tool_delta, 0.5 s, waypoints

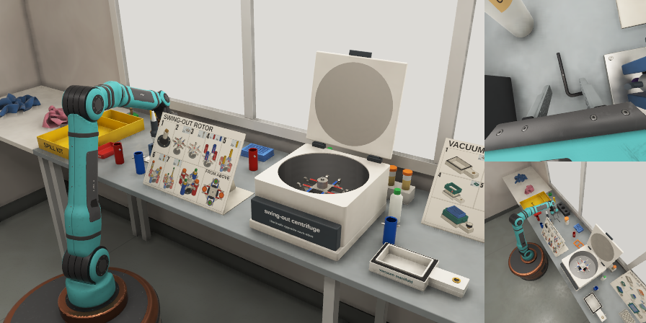R -320 927 2086, 38 89 -27, -57 0 -82, 54. Base. Camera 1773, -1 44 90, 100 3 0

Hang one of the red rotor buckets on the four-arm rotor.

R518537391483495535500
